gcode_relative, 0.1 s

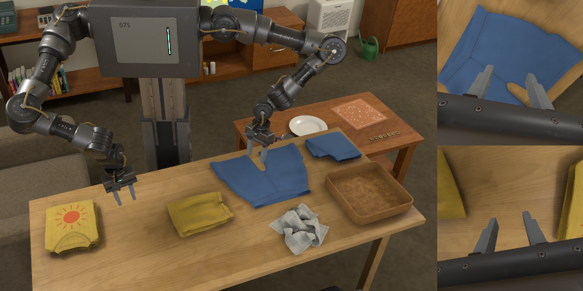R 409 -80 897, 5 14 -99, 44 -89 -10, 42. L 184 391 912, 17 -9 -98, -69 -72 -5, 55. Base. Camera 1471 269 2037, -77 -1 -64, -2 100 0

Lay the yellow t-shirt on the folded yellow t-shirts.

T1 G91 G1 X1.1 Y15.4 Z-0.4 A0.6 B1.0 C-0.4 S46.2
